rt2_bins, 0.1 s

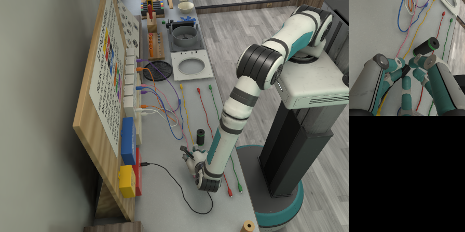R 472 187 107, 6 -79 -61, -96 12 -24, 25, tips 0 -19 147, 18 -6 147, 11 15 147, -14 18 148, -15 -7 145. Base. Camera 561 767 1059, -1 -65 -76, -100 8 -5

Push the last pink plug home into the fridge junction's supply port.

0 128 128 128 128 128 128 239 128 128 128 128 128 128 128 128 128 128 127 128 128 128 128 128 128 128
